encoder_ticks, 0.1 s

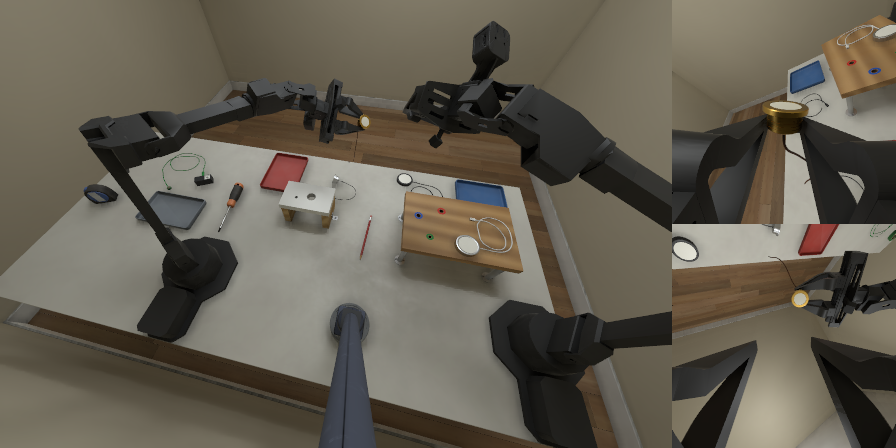R joints 62 1 78 -32 49 63, 375 -54 1164, 72 49 -50, -32 86 39, 49. L joints 33 12 86 60 41 72, 464 68 1061, 28 -86 -43, -85 -1 -53, 26. Camera -93 15 1434, 52 11 -85, 22 -98 0
2751,2058,2934,1685,2602,2770,49,2425,2179,3031,2733,2515,2868,26

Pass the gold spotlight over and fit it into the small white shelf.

2770,2127,2875,1620,2556,2813,49,2429,2162,3041,2779,2474,2902,16
